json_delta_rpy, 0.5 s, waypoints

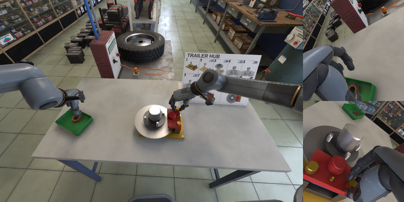R 520 -155 969, -1 0 -100, 25 97 0, 11, tips 16 34 123, 25 60 125, 6 61 124, -14 43 56. L 489 303 1038, 1 0 -100, -97 -26 -1, 29, tips 18 -16 108, 27 -78 109, 6 -44 75, -13 -40 66. Head -2 49. Camera 127 -3 1482, 66 -2 -75, -4 -100 0

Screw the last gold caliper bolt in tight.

{"right": {"position": {"x": 0.7, "y": 0.2, "z": 0.3}, "rotation": {"roll": 0.1, "pitch": -0.8, "yaw": -3.6}, "grip": 0.20, "thumb": {"thumb_x": 0.1, "thumb_y": -4.3, "thumb_z": 0.3}, "index": {"index_x": 0.2, "index_y": 5.2, "index_z": 0.3}, "middle": {"middle_x": 0.0, "middle_y": 4.5, "middle_z": 0.3}, "ring": {"ring_x": 0.1, "ring_y": -1.5, "ring_z": 0.5}}, "left": {"position": {"x": 0.9, "y": 0.1, "z": -0.5}, "thumb": {"thumb_x": -0.2, "thumb_y": 0.6, "thumb_z": 0.3}, "index": {"index_x": 0.2, "index_y": -0.3, "index_z": 0.0}, "middle": {"middle_x": 0.0, "middle_y": 0.0, "middle_z": 0.1}, "ring": {"ring_x": -0.2, "ring_y": 0.0, "ring_z": 0.1}}}
